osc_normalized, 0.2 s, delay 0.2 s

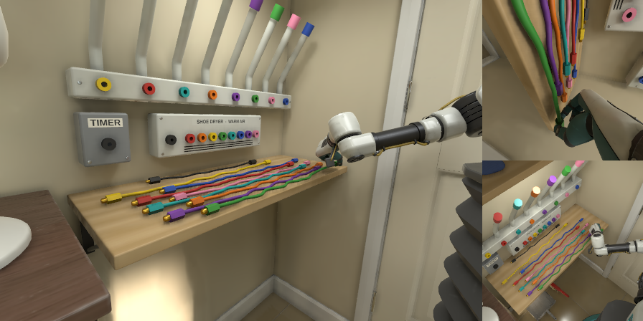R 319 -623 810, -44 -68 -58, 87 -48 -9, 3, tips 16 34 124, 15 61 125, 6 44 70, -10 40 62, -21 40 56. Base. Camera 328 266 979, 37 -91 -20, -92 -38 3

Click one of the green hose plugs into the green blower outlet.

[0.005, 0.004, -0.001, 0.000, 0.000, 0.000, 1.00, 0.000, 0.000, 0.000, 0.000, 0.000, 0.000, 0.000, 0.000, -0.006, 0.000, 0.000, -0.006, -0.004, 0.000, -0.010, 0.000, 0.000, 0.000]
